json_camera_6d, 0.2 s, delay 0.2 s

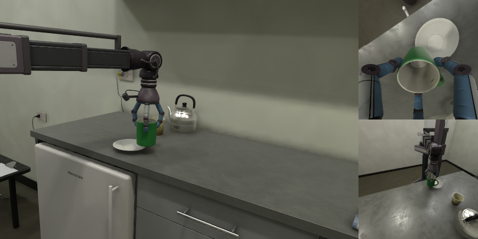R -125 23 1016, -7 97 24, -4 -24 97, 71, tips 0 -44 146, 38 22 147, -36 21 146. Camera 387, 7 -97 -24
{"arm": {"position": [-0.125, 0.023, 1.016], "rotation": [-0.997, -0.057, -0.053, -0.037, -0.244, 0.969], "gripper": 0.071, "thumb": [0.000, -0.044, 0.146], "index": [0.038, 0.022, 0.147], "middle": [-0.036, 0.021, 0.146]}}

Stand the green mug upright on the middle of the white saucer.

{"arm": {"position": [-0.189, 0.012, 1.043], "rotation": [-0.997, -0.060, -0.054, -0.038, -0.247, 0.968], "gripper": 0.056, "thumb": [0.000, -0.012, 0.136], "index": [-0.003, 0.000, 0.127], "middle": [0.003, 0.000, 0.126]}}
